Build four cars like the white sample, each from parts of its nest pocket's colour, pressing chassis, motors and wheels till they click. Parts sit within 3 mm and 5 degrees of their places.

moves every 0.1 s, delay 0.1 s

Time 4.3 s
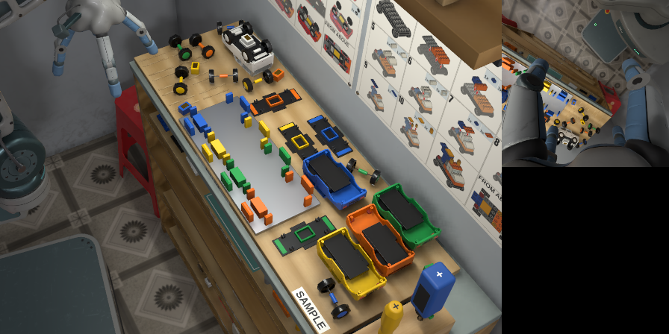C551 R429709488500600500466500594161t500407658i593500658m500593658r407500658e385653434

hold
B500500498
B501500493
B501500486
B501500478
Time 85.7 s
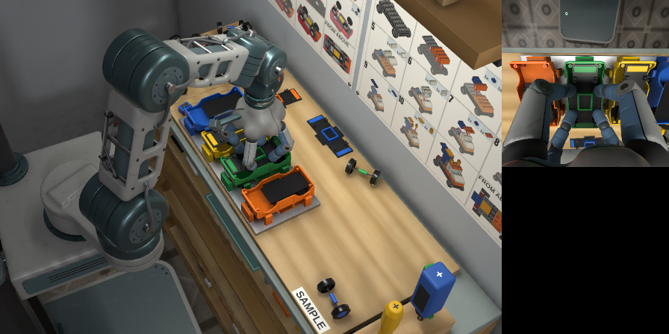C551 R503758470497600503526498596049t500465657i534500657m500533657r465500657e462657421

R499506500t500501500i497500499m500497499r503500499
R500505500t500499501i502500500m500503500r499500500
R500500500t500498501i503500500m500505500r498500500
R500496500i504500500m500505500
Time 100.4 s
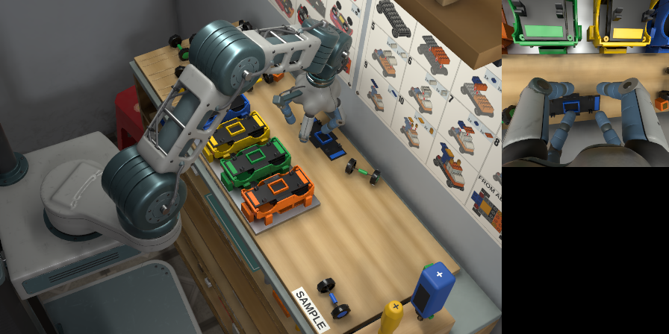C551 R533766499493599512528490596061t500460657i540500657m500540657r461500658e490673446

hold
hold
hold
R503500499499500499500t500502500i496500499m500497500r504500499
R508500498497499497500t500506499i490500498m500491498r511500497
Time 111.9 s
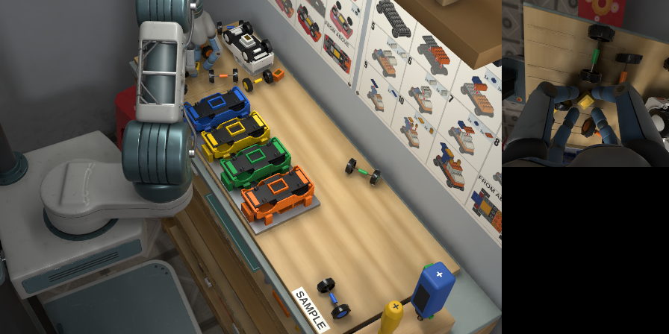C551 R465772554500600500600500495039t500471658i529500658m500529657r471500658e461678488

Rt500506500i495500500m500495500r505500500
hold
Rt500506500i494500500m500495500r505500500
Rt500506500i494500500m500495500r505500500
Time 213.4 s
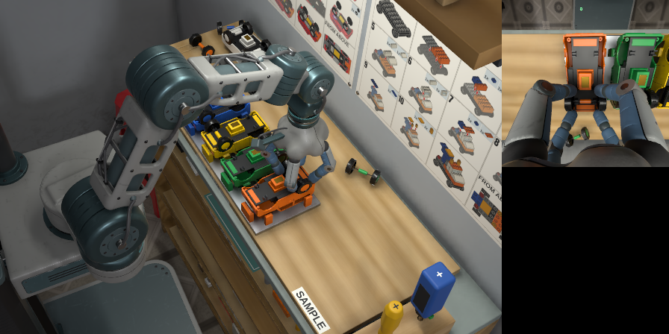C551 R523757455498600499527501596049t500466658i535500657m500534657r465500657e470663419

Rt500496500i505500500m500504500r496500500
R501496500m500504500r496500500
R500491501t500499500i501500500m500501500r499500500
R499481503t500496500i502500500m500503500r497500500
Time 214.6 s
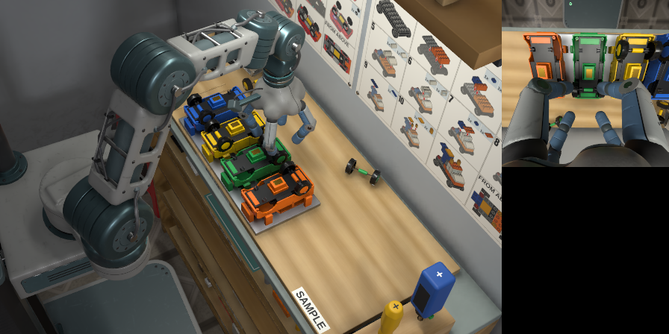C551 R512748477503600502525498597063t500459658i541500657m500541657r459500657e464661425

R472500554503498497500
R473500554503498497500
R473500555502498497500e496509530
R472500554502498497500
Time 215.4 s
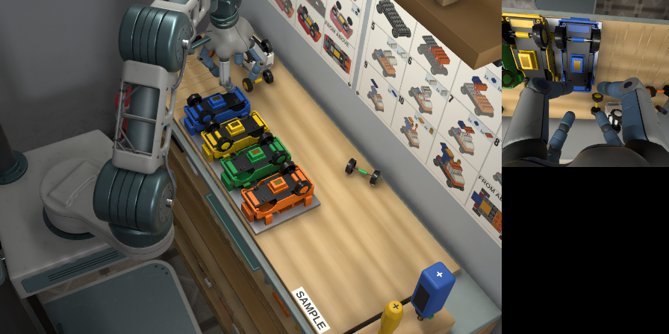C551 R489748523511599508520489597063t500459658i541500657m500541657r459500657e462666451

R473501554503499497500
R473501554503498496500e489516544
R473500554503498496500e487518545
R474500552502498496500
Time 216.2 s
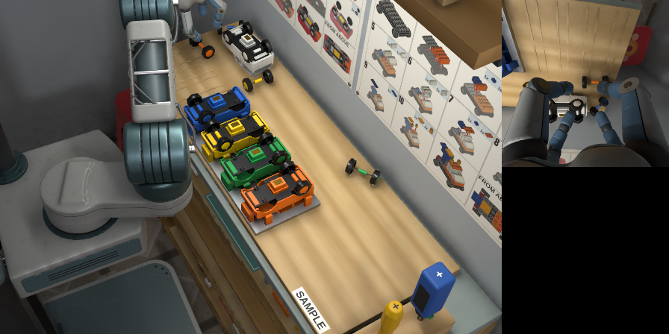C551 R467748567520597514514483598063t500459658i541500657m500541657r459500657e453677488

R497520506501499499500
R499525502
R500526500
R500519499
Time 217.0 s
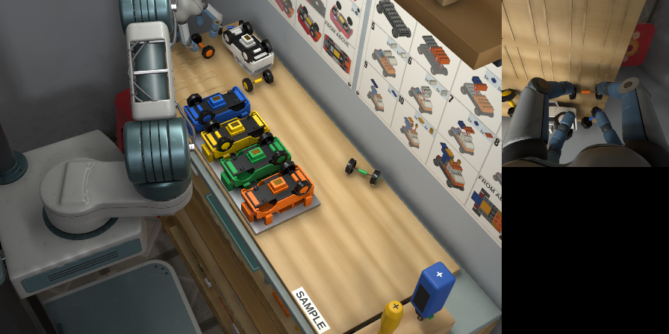C551 R465761571521597515513482597063t500459658i541500657m500541657r459500657e452684492

hold
R501505500500501500500
R502511501
R504517503
R505519504
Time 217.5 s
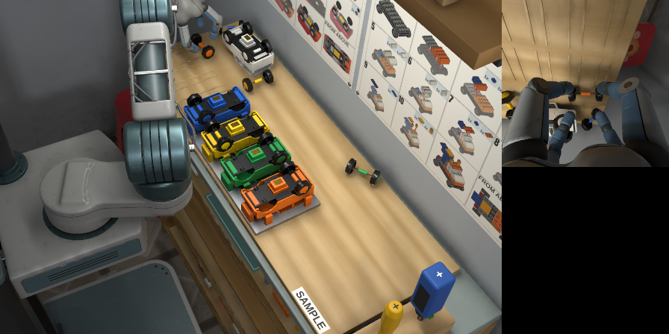C551 R466763571521597515514482597063t500459658i541500657m500541657r459500657e452685492

R503516503
R501510502
R500505500
hold
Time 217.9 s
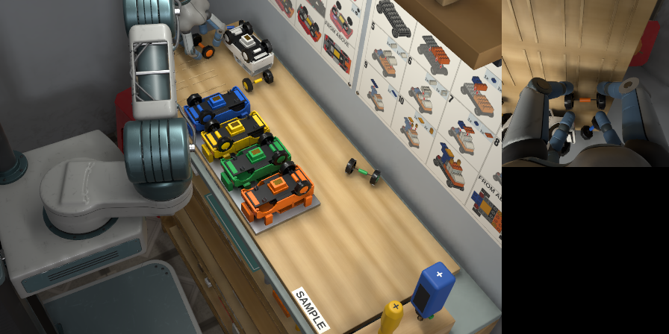C551 R467770573521597515514482597063t500459658i541500657m500541657r459500657e453688494

hold
R500499500t500506500i495500500m500495500r505500500
hold
Rt500506500i495500500r505500500
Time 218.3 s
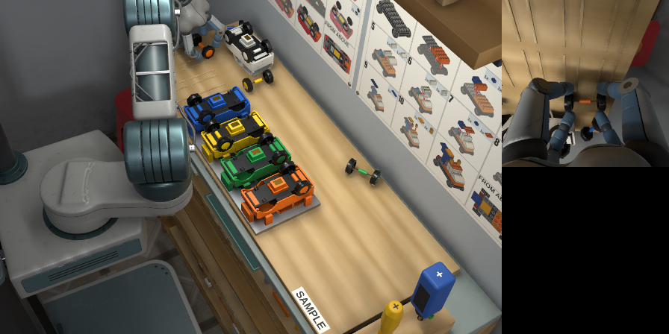C551 R467770573521597515514482597058t500462658i539500657m500539657r461500657e453688494

Rt500506500i495500500m500495500r505500500
Rt500506500i495500500r505500500
Rt500502500i499500500m500499500r501500500
Rt500504498i495500498m500495498r506500498
Rt500505497i494500497m500493497r507500497
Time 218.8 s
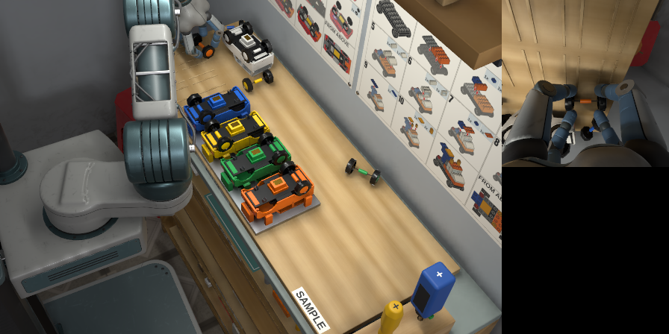C551 R467770573521597515514482597051t500466658i535500658m500536658r464500658e453688494

Rt500505498i494500498
Rm500494498
hold
hold
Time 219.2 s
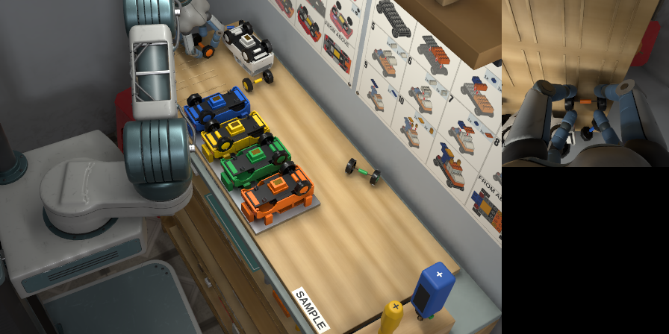C551 R467770573521597515514482597049t500467657i534500657m500535657r465500657e453688494

R500497499
R501492498
R503480493
R505468485500501501500
R508458471499501502500
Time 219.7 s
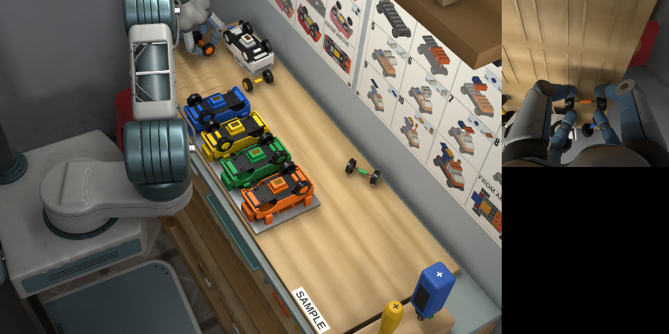C551 R468766571521597515513482597049t500467657i534500657m500535657r465500657e453686493

R512456459498501502500
R516459450498501502500
R517465444498502503500e507476448
R517477441498502503500
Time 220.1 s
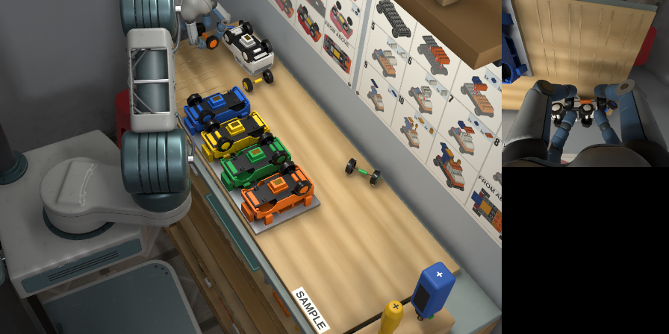C551 R472749556519597514515483597049t500467657i534500657m500535657r465500657e456673477

R517489442498501503500
R517497442497501503500
R518499442497502503500
R518499442498502503500
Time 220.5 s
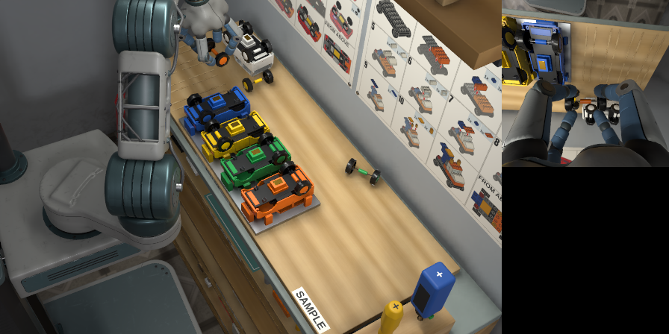C551 R479743531515598512518486597049t500467657i534500657m500535657r465500657e457665454

R517500442498501503500
R517500442497501503500
R517500442497502503500
R518500443498502503500e492494463
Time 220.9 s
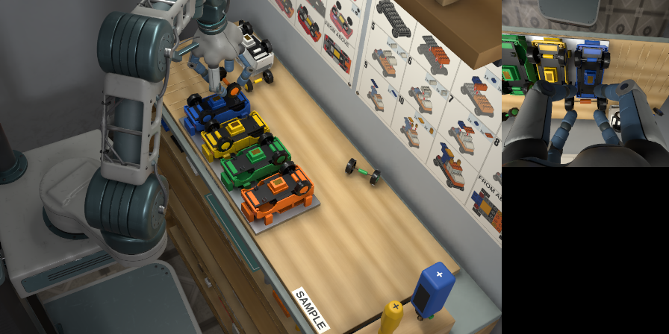C551 R487742506512599509520489597049t500467657i534500657m500535657r465500657e456659435

R518500443498502503500e490496465
R517500443497502503500
R517500443497501503500
R517500443498501503500
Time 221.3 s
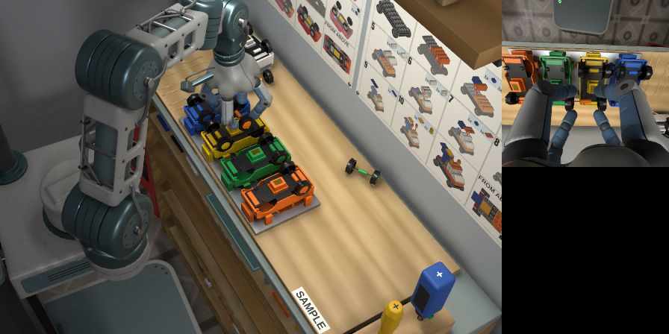C551 R494742482508600506523492597049t500467657i534500657m500535657r465500657e453656420

R517500443498502503500
R517500445498502502500
R516500449498501502500
R512500459498501502500
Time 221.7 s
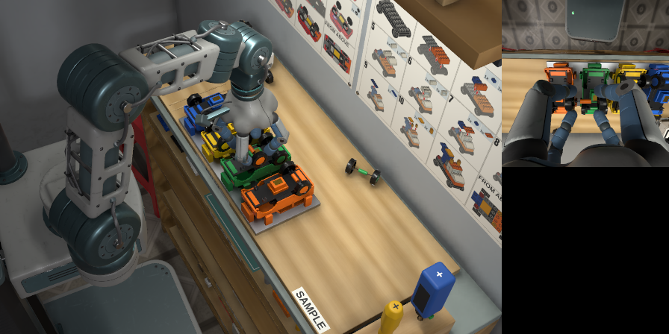C551 R501743458504600504525495597049t500467657i534500657m500535657r465500657e449654409

R508501472498501501500
R505506485
R502512494
R501519498
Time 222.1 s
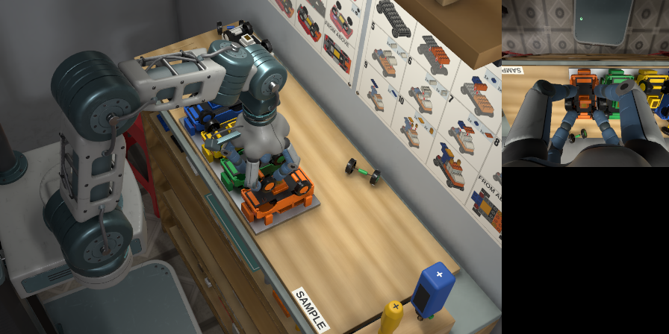C551 R505744444502600502526498596049t500467657i534500657m500535657r465500657e447654405

R500522500
R500518500
R500510500
hold
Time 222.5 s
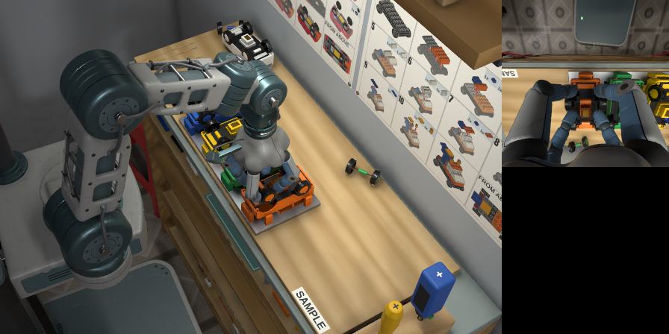C551 R505752444502600501526498596049t500467657i534500657m500535657r465500657e450655407

hold
hold
R500503500
R500506500500499500500
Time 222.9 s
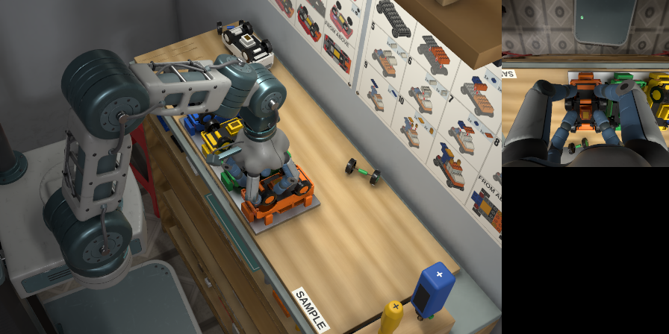C551 R505753444502600501526498596049t500467657i534500657m500535657r465500657e450655407

R500508500
R500508500
R500508500
R499508500e500504502
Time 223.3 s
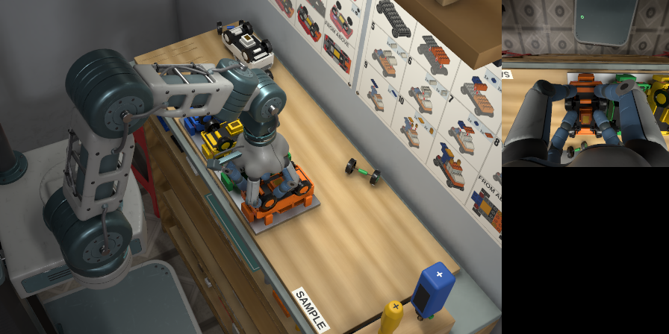C551 R505756444502600501525498597049t500467657i534500657m500535657r465500657e451655408

R499509500
R500511500
R500513500
R500516500
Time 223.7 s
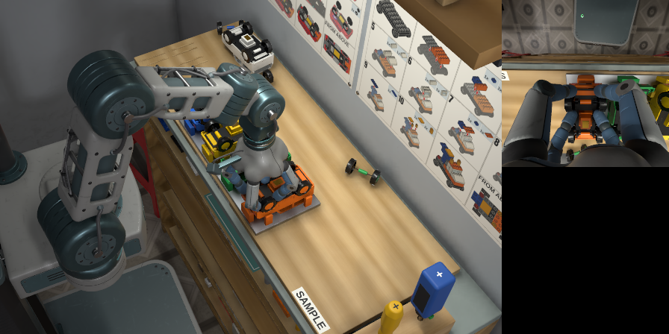C551 R505759444503600502526498597049t500467657i534500657m500534657r465500657e452657409

R500516500
R500514500
R500506500
R500497500
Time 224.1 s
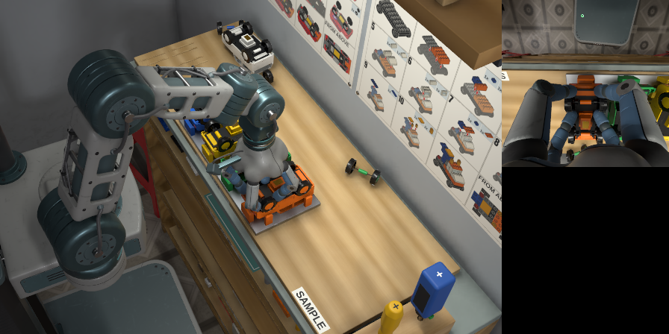C551 R505759444503600501526498597049t500467657i534500657m500534656r465500656e452657409

R500494500
R500493501
hold
R500498500
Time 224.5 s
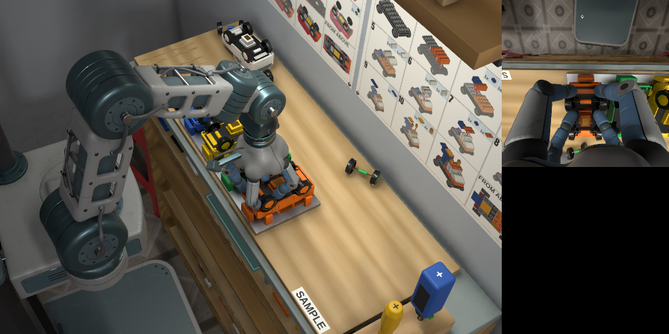C551 R505757444502600501526498597049t500467657i534500657m500535657r465500657e451656408

hold
hold
hold
R500502500
R500503500
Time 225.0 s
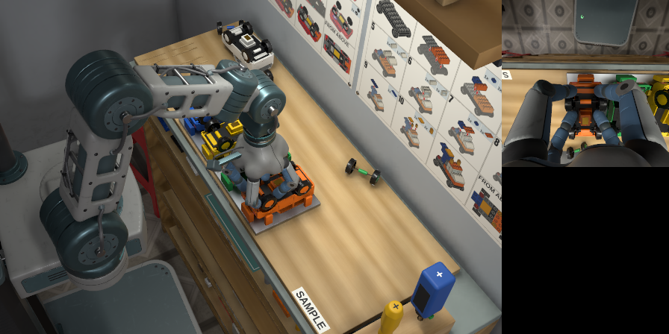C551 R505756444502600501526498597049t500467657i534500657m500535657r465500657e451656408

R500503500
R500502500t500503499i496500499m500496499r505500499
Rt500501500i499500500m500499500r502500500
Rt500499500i501500500m500501500r499500500
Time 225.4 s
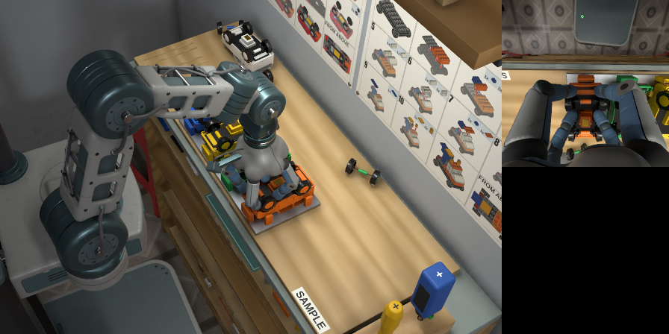C551 R505757444502600501526498597049t500467657i534500657m500535657r465500657e452656408

Rt500497500i503500500m500503500r497500500
Rt500495500i505500500m500505500r495500500
Rm500504500
Rt500497500m500501500r498500500
Rt500498500
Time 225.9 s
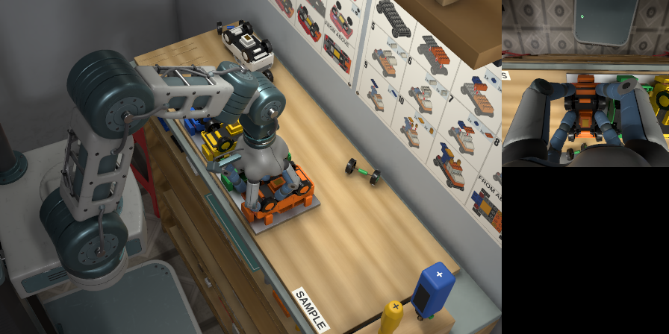C551 R505757444502600501526498597058t500462658i538500657m500539657r461500657e452656408

Rm500500501
hold
Rm500501500
R501500501
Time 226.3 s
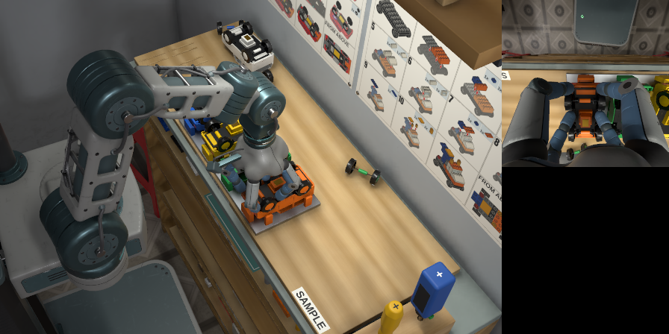C551 R505757444502600501526498597061t500460658i539500657m500540658r460500657e452656408

R501500501500501500500
hold
hold
R499500499
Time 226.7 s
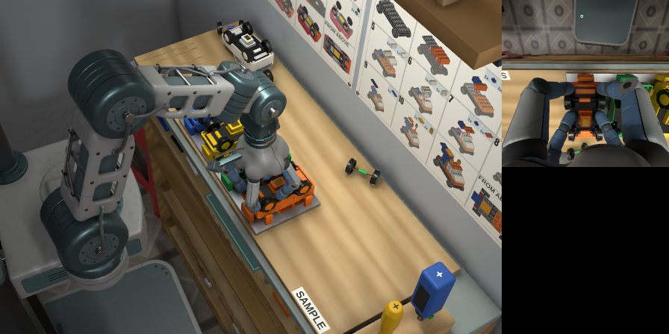C551 R505757444502600501526498596061t500460658i539500657m500540657r460500657e452656409

R499500499500499501500t500506500i495500500m500495500r504500500
hold
Rt500506500i495500500r504500500
Rt500506500i495500500m500496500r504500500
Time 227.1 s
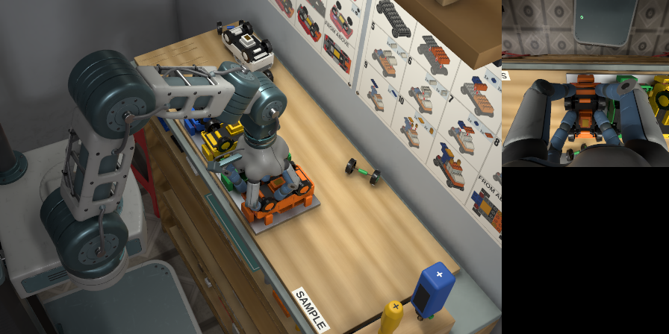C551 R505757444501600501526498597052t500465658i536500657m500536657r463500657e452656408

Rt500506500i495500500m500495500r504500500
R500501500t500500499i498500500m500500501r499500500
Rt500503498i496500498m500495498r505500498
Rt500505498i494500498m500493498r507500498
hold
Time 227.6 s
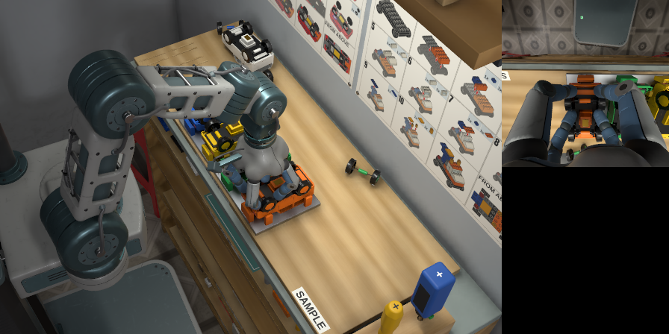C551 R505757444501600501526498597049t500467657i533500658m500535658r464500657e452656408

hold
hold
Ri495500498
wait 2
R500505500
R500511500
R500515499
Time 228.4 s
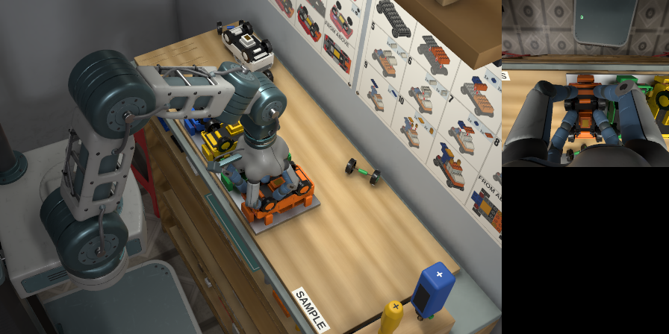C551 R505758444502600501526498597046t500469657i532500657m500534658r465500657e452656409

R500518499
R500518499
R500516499
R500507499
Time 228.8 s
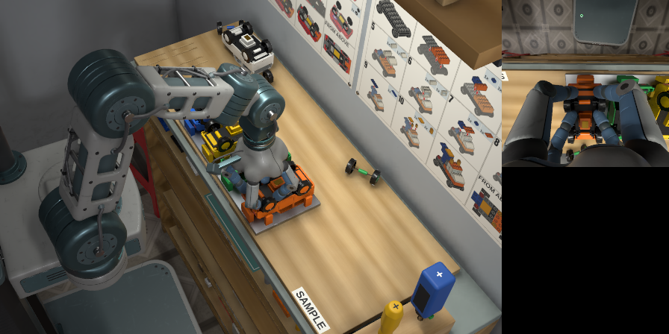C551 R505759444502600502526497597045t500470656i532500656m500534657r465500657e453656409

R500498499
R500495499
R500494499
R501494500
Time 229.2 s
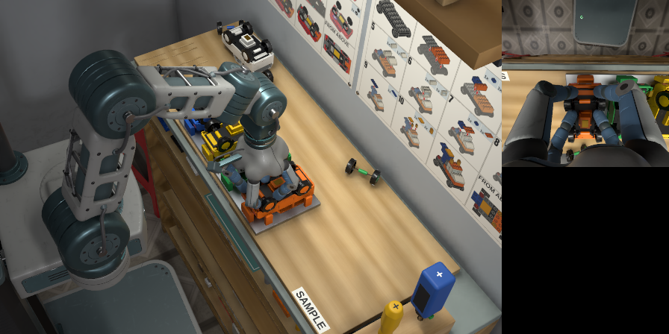C551 R505758444501600501526498597046t500470657i532500656m500534658r465500657e452656408

R501497500
hold
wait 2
R500503500t500503498i494500498m500493497r507500497
R500506500
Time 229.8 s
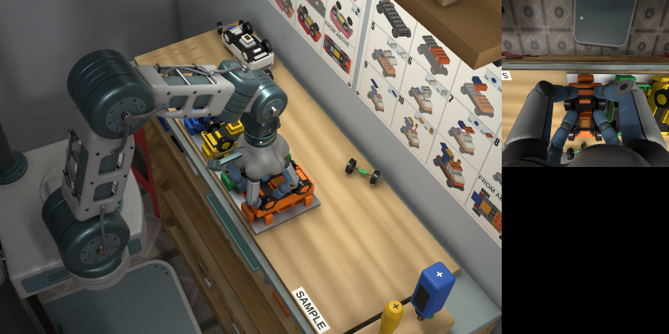C551 R505756444501600502526498597046t500470657i532500656m500534658r465500657e452656408

Rt500500499i497500499m500495498r505500498
R500501499t500495500i502500500m500501499r499500500
R500496499t500492501i506500501m500504500r496500501
R500492500t500491501i507500501m500505500r495500501
